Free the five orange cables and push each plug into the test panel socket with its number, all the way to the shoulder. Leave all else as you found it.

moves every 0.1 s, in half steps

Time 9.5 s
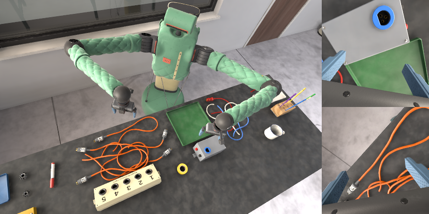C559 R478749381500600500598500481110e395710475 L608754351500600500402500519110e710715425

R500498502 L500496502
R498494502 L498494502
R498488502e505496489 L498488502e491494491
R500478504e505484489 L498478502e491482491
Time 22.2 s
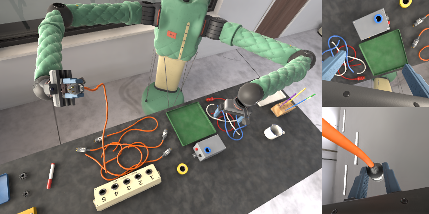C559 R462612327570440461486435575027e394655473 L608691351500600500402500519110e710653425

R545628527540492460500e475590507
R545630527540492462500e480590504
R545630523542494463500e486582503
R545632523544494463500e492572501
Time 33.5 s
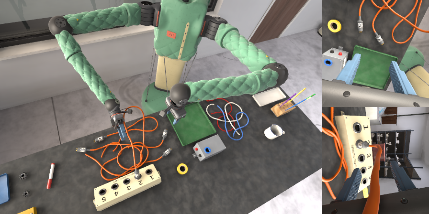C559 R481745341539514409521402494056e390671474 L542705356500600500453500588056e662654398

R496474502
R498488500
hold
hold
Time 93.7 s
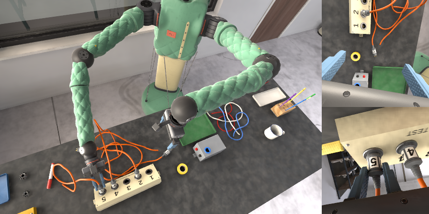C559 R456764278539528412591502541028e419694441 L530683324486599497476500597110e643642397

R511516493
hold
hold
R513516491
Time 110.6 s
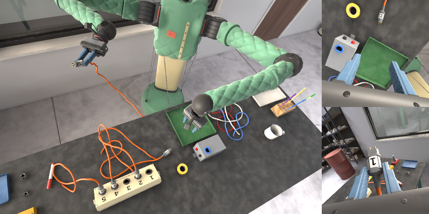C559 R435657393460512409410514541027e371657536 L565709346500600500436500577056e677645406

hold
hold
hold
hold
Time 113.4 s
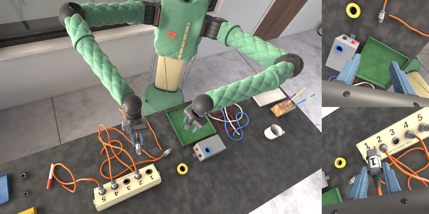C559 R502716321515587453402507481027e422639449 L565709346500600500436500577056e677645406

R546594463547472523500
R539590466544476522500
R533586472540480520500
R526588479536484518500
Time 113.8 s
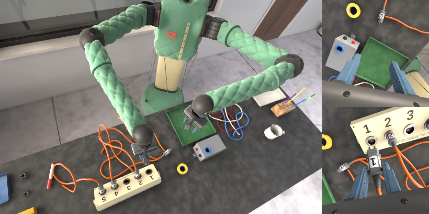C559 R512738313506599487407501464027e445653428 L565709346500600500436500577056e677645406

R517584486530490515500e618582433
R507576491523496512500e601580447
R500558496515500510500 L496496504
R498542500511500507500
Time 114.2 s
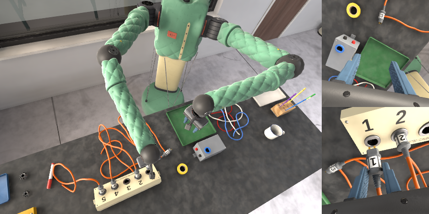C559 R514755310498600506409500460027e462666419 L565709346500600500436500577056e677645406

R498526502506500503500
R498510502
R498502504502500502500
hold
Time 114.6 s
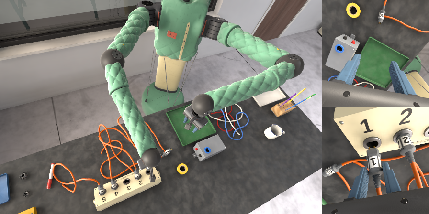C559 R514759310496599509409500459027e465669417 L565709346500600500436500577056e677645406

R498496502
hold
hold
R498496504
R498498504
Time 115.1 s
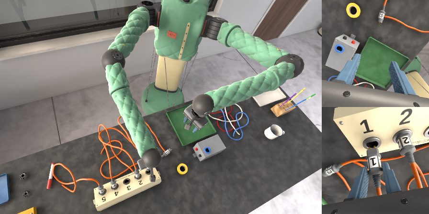C559 R514759310496599509409500460027e465669417 L565709346500600500436500577056e677645406

R498504500504498502500
R499512494506498501500
R501514492
R501514494502500500500
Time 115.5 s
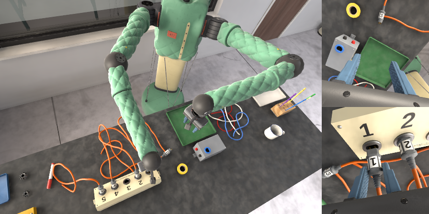C559 R515761308495599512409501459027e469673416 L565709346500600500436500577056e677645406

R501512494
R502514496
R502510498
R502514496
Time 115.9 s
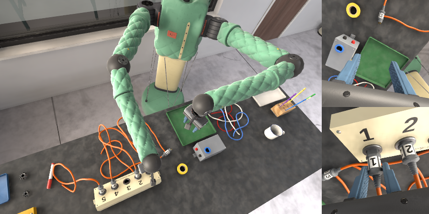C559 R515763307495599513409501459027e472675415 L565709347500600500436500577056e677645406

R504518496 L498498500
R504520496
R504518496
R504518496
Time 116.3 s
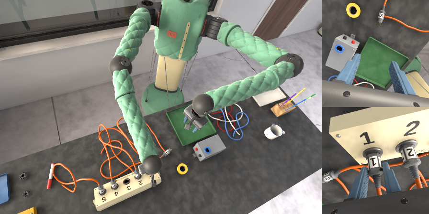C559 R515765306495599514409501459027e474677414 L565709346500600500436500577056e677645406

R504518496498500500500
R504516498
hold
hold
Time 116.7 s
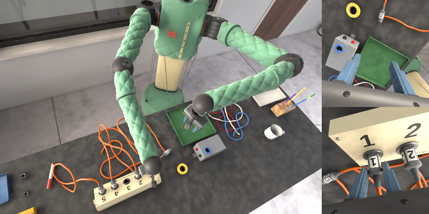C559 R516765306494599514409501459027e476679414 L565709347500600500436500577056e677645406

hold
R499502506
R497492512
R495490515
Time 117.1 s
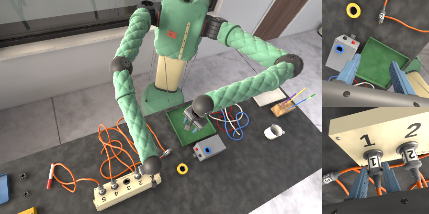C559 R516765306494599513409500459027e474677414 L565709346500600501436500577056e677645406

hold
R499490512
L499492508
R499488512502500500519
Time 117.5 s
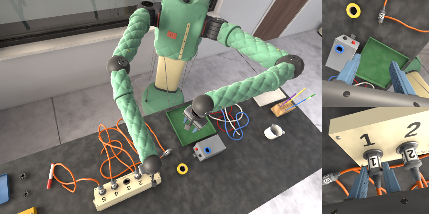C559 R516766306495599512409500459027e471675415 L565709346500600500436500577056e677645406

R499492510
R501498506
L496496504
R498502502
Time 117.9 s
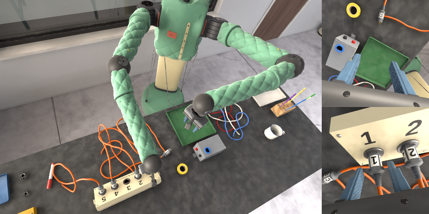C559 R516765307495599512409500459046e472676415 L565708347500600500436500577056e677644406

hold
R498502500 L498502500502500500494
R498488504 L494514501
R497470508 L490538499
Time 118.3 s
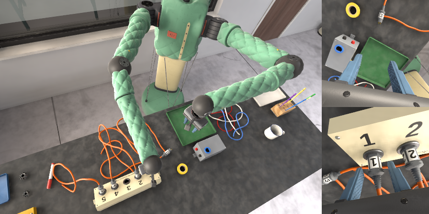C559 R516766306495599513409501459046e473676415 L565710346500600501436499577050e677646406

R495454509 L483564496498502500500e473538477
R493446509 L479582492e465544471
R487434509 L477592488500502500500e458552468
R479426512 L476600486500502500500e458558468
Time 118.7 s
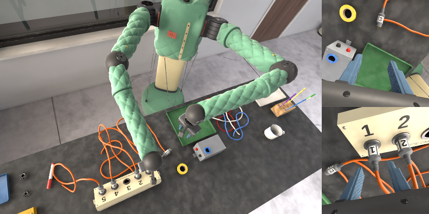C559 R514754307495599513409500459046e469669416 L561728344500600501437499578050e672653402

R469420515 L476604486e452562467
R456416521 L477602488500502500500e453564469
R444418526 L477602488500504500500e453566471
R437420529 L475604489e449570471
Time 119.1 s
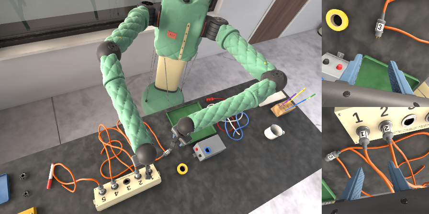C559 R506737311495599512409500459046e459658421 L556751340501600502438499579050e665664396

R438432527 L477592488498502500500e453562477
R444444524 L481578490e456554480
R456456519 L487560491
R469472513 L492540497
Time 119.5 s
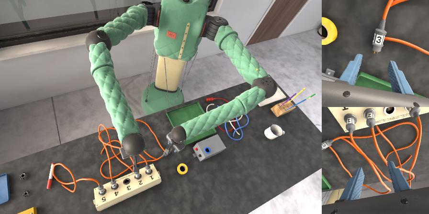C559 R495726315495599512409501459046e449651427 L552768338501600501439499579050e659673393

R485482510 L494518499
L498504500
R498496504 L500496502
hold
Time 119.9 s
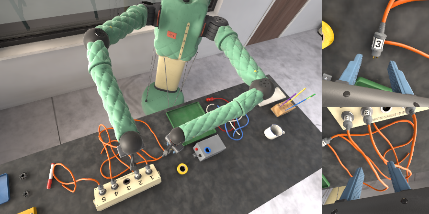C559 R492723316495599513409501459046e448649428 L551772337500600501439499579050e658675393

hold
hold
R498498502 L498496502
R496498502
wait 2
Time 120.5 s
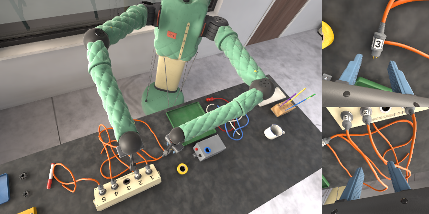C559 R491724316495599513409501459046e448650428 L551772337500600501439500579050e658675393

R498496504 L500500502
L500514502500502498500
L500532504
L500546504
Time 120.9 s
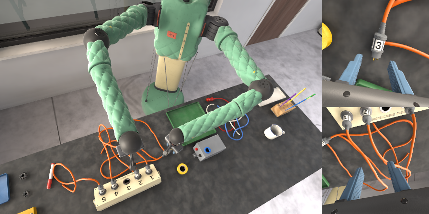C559 R491724316495599513409501459046e448650428 L551776337501600501440500580050e657677392

L500552502e473540491
L492542497
L483526492
L479512488
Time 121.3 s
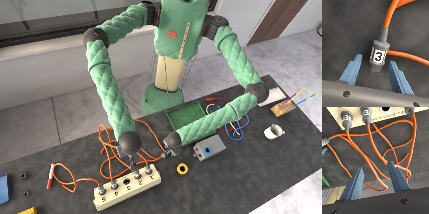C559 R491724316495599513409501459046e448649428 L550785336501600501440500580050e654682391

L476500482
L474496483
L476496486
L481496490
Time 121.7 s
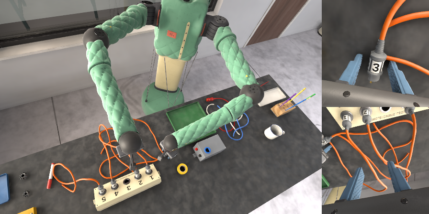C559 R491724316495599513409501459046e448649428 L545786332501600501440500580050e648684390

L489496495
L502496504
L513494513
L516494514
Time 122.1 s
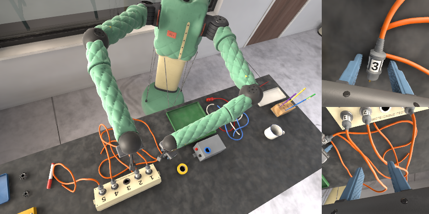C559 R491724316495599513409501459046e447649428 L545786332501600501440500580050e648684390

L511496511e496508498
L507498505e490510497
Le486514497
hold
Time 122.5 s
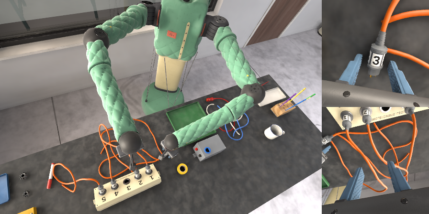C559 R491724316495599513409501459046e448649428 L546786333501600501440500580050e649683390

hold
L498490500500498500490
L496484496
L489486493
L485494492
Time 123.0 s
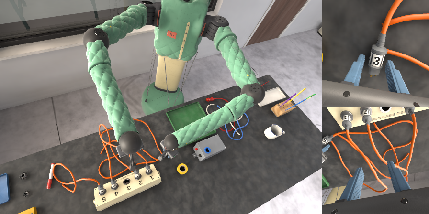C559 R491724316495599513409501459046e448649428 L545784332501600501439500579040e648682390

L489500493
L494502497
hold
L500498504
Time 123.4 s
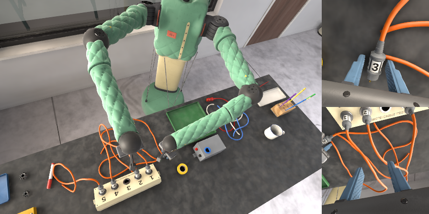C559 R491724316495599513409501459046e448649428 L543785330501600501439500579040e646683390

L502496504500500498460
L500496502
hold
hold
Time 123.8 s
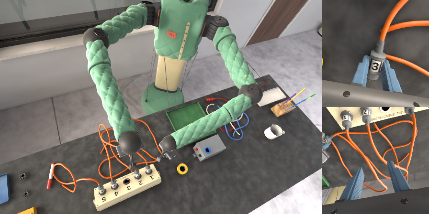C559 R491724316495599513409501459046e447649428 L544784331502600501439500579023e646683390

hold
hold
L511470513508500501500
L525438524518498500500e510492503
L536412532524500500500e517478504
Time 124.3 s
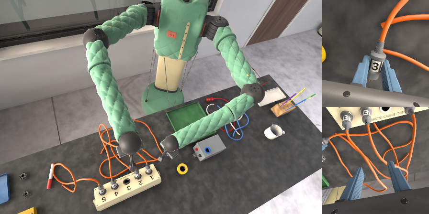C559 R491724316495599513409501459046e448650428 L546779333502600507439495579023e649681390

R499494506498500498510 L542396540526502497500e521472506
R493478513497498494500 L551386541526502495500e527466509
R488466521495498488500 L555384545526504495500e531472511
R485454526492496481500 L557384544522506496500e529468511
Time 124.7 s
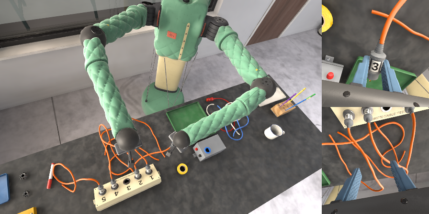C559 R490720318499599511409504458056e442648431 L557756341504597525440482578023e659671394

R481452530489496471500 L557388544519508494500e528466513
R481448530486494463500 L555384545519508494500e521464512
R481446530484494459500 L549384543517508492500e517464512
R483444530484494457500 L542382540513512491500e507456511
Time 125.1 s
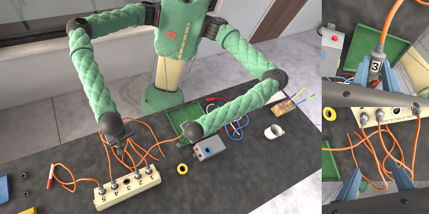C559 R487711324520598502413519454056e424648443 L567735349509593536443475578023e669661399

R485442530484492457500 L532380539509516487500e493450509
R485442530481492456500 L522372538505520485500e481444506
R485442532483494455500 L512374535500522484500e470442505
R483440532483494455500 L508372533498524482500e464440506
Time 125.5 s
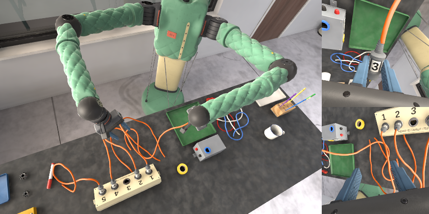C559 R484697330553584491427540445056e408655455 L574706358524589538453477585023e670647402

R487440531481492456500 L506370534498524482500e459434508
R492442535483492455500 L499380530494526483500e450410517
R498442538483492455500 L491390525490530483500e439384531
R505442544482492458500 L478406518484536486500e430382538
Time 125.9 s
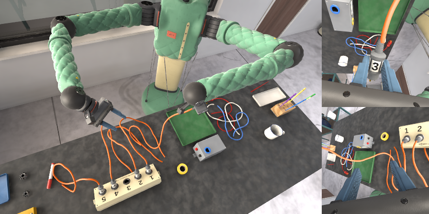C559 R481685338578561484445553435056e396666466 L573681364543586527468487594023e663625409

R507444548484492457500 L465426510477540490500e426392542
R511444549483492455500 L452442501471546493500e417390551
R513444549483492455500 L443452496467552493500e421406548
R513444549483492455500 L439458494465554494500e439442531
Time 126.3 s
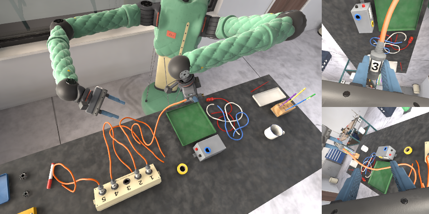C559 R482673348593532483467557425056e388678475 L563668364552585493501507600023e649601421

R515444549481492456500 L437458493463554496500e454466517
R515444549482492458500 L435460491465552496500e461478512
R515444549484492457500 L433458493465552496500e465482512
R517448545485492457500 L431458495465554496500e472490505
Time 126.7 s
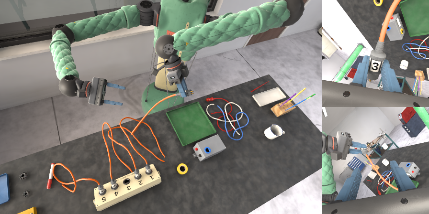C559 R484662357599503485486554417056e385691481 L550661363547577457535529589023e642592427

R526450539486494461500 L427454498465554496500e483500494
R547456527487494469500 L428454500465552496500e485502493
R562462514490496477500 L430458499465552496500e486500499
R571470505495496486500 L434460501470548497500e488500499
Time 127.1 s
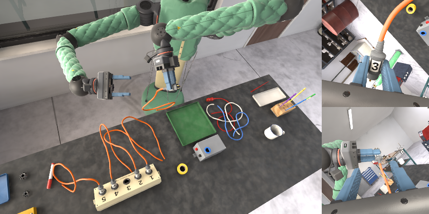C559 R492652364596475491503546411056e387701478 L531650362523557421570547554023e641589430

R566476501499498494500 L446466502476540499500e491502495
R552482501 L462474502482530500500
R534488500 L476482504488518499500
R518492502 L488488503494510501500
